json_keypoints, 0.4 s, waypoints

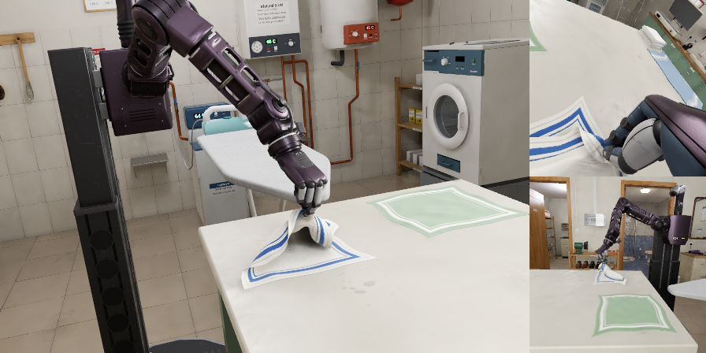R 320 -576 104, -4 9 -100, 45 -89 -10, 0, tips 13 27 103, 18 34 103, 4 35 103, -8 36 47, -18 35 43. Camera 39 -1390 425, 23 93 -27, 96 -26 -9
{"arm": {"points": [325.1, -586.2, 223.4, 315.8, -566.8, 104.9, 324.9, -584.6, 103.0], "thumb": [13.4, 26.9, 103.1], "index": [17.8, 34.4, 102.6], "middle": [3.6, 35.1, 103.4], "ring": [-8.1, 35.8, 47.0], "little": [-18.4, 35.1, 43.0]}}

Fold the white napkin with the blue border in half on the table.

{"arm": {"points": [328.1, -604.2, 242.0, 320.5, -583.7, 123.6, 327.8, -602.2, 121.6], "thumb": [13.7, 35.3, 100.4], "index": [17.3, 31.4, 101.1], "middle": [4.0, 30.4, 101.5], "ring": [-8.2, 35.9, 46.8], "little": [-17.9, 34.3, 43.7]}}
